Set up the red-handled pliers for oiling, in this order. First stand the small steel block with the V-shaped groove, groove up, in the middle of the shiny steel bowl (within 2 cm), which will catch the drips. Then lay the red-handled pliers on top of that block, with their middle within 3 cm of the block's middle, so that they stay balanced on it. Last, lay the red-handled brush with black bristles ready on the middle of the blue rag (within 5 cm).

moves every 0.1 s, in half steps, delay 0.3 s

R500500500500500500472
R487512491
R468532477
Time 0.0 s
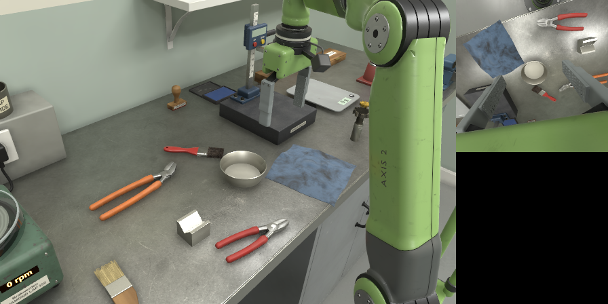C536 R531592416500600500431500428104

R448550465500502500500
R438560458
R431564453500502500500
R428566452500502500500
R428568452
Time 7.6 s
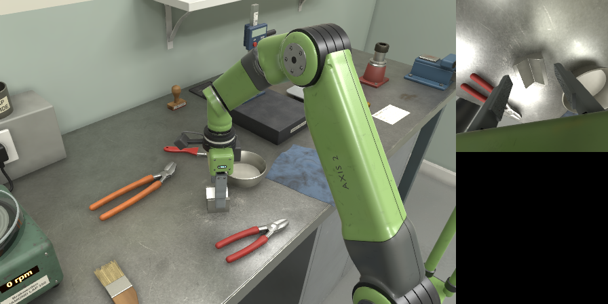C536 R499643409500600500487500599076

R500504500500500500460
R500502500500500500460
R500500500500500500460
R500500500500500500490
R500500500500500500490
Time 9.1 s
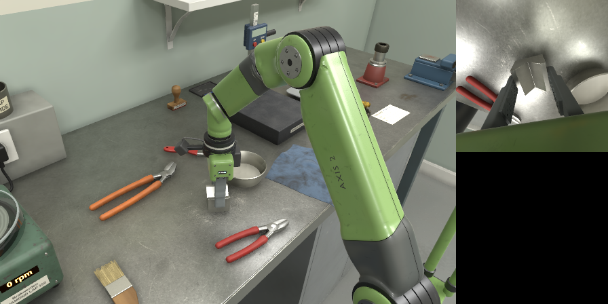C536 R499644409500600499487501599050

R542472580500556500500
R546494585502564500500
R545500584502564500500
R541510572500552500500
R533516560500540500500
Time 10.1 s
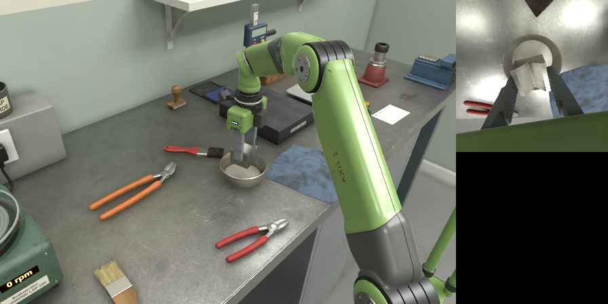C536 R515635438500600500553500585050

R500510498
R500532498
R500548498
R500544500
R500532500
R500518500
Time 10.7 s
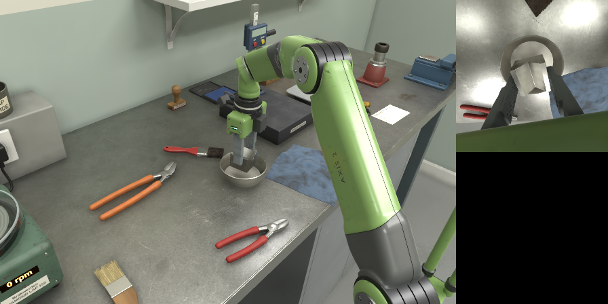C536 R515640438500600500553500585050

R500508500500500500515
hold
hold
hold
hold
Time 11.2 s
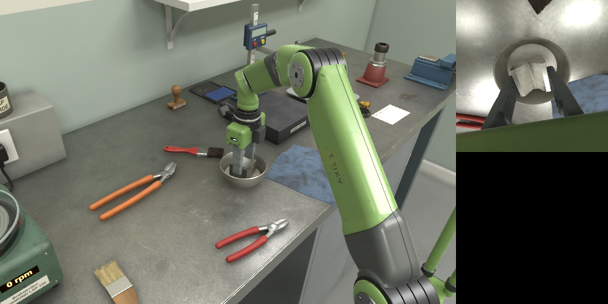C536 R514646438500600500553500585050

hold
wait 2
R501470498
R501440487500496500500
R502434458500480500500
R505452427498460500500
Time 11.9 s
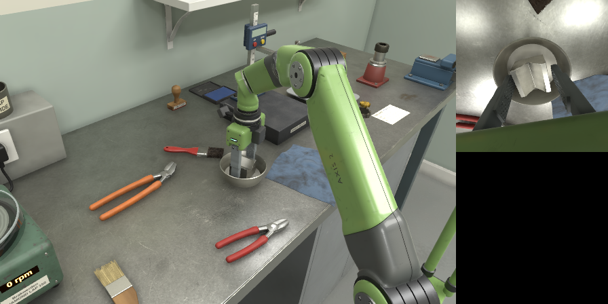C536 R514646438500600500553500585065

R506474406500446500500
R506488400500442500505
R506498398500440498500
R506500400498440499500
R506500400498440500500
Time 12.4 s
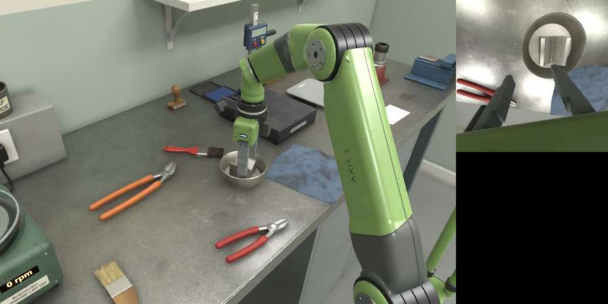C536 R515634423500600501526499596065

R506502400498440500500
R506508398500440500500
R505516404500442500500
R506528422498454500500
R504538448498468499500
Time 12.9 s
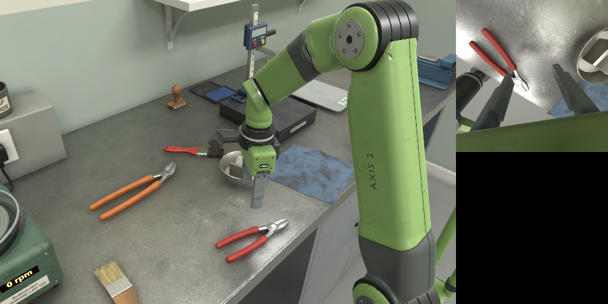C536 R517634398500600500474500597070

R502528473498484499500
R501512489
hold
R500500500500500500500
hold
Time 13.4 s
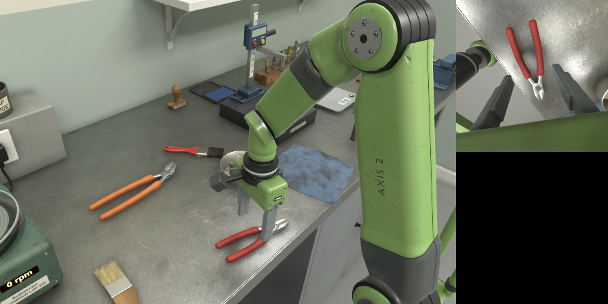C536 R518640383500600500446500584070

R500512500
R500532500
R500546500
R500544500
R500532500
R500522500
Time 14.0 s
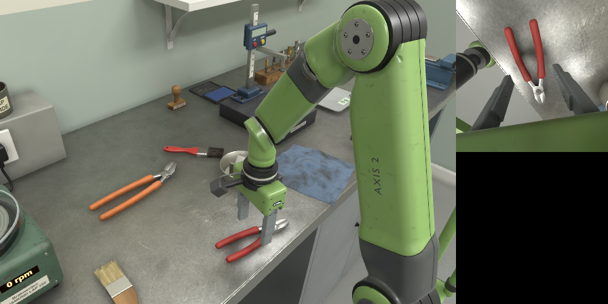C536 R518644383500600500446500584070

R500512502500500502460
R500506500500500500460
R500502500500500500460
R498502500500500500460
R500500500500500500460
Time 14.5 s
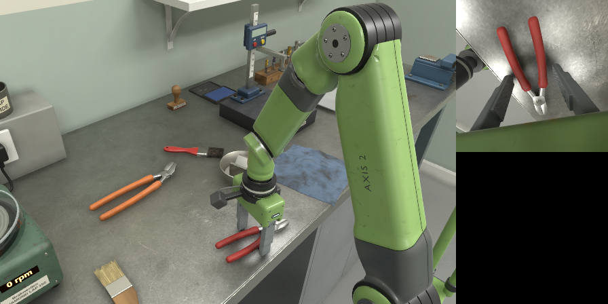C536 R518651383500600500446500584068

R500500500500500500490
R500500500500500500490
R500500500500500500490
hold
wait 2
R500476502
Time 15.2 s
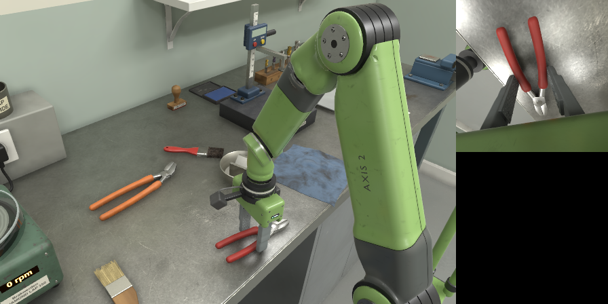C536 R518651383500600500446501584051

R499450506
R498428523502492501500
R496422544500484500500
R495438571500480500500
R494458592500478500500
R495482604500476500500
R494494609500474500500
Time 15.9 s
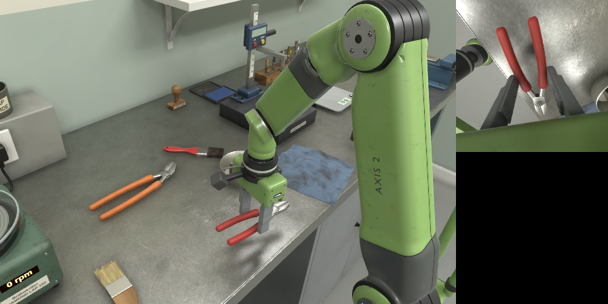C536 R518639387500600500442500582051

R492500609500474500500
R492500609502474500500
R492500609502476500500
R493504605502476501500
R493510588502482501500
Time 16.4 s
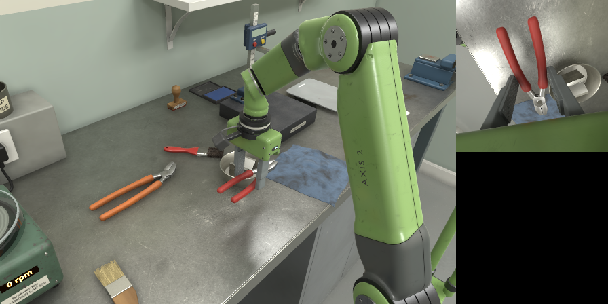C536 R516634412500600499426501568051

R496514569502488501500
R497510538502494500500
hold
hold
hold
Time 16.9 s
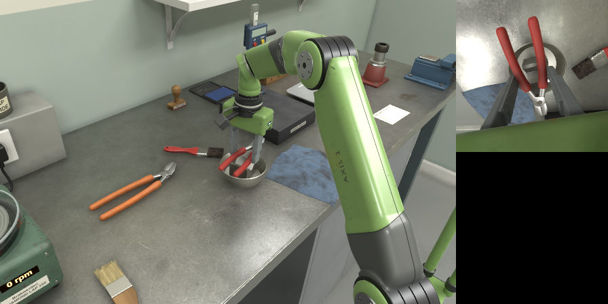C536 R514636436500600500416500554051

R498512500
R498524500
R500524500
R500514500500500500516
hold
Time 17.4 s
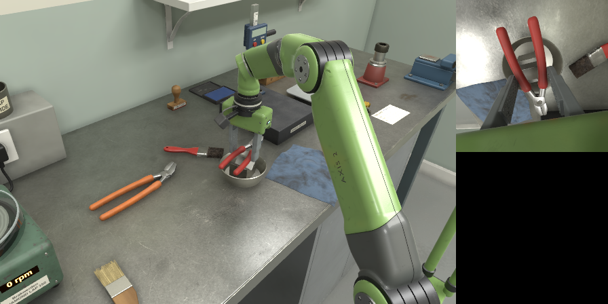C536 R514637438500600500415500553051

hold
hold
hold
hold
hold
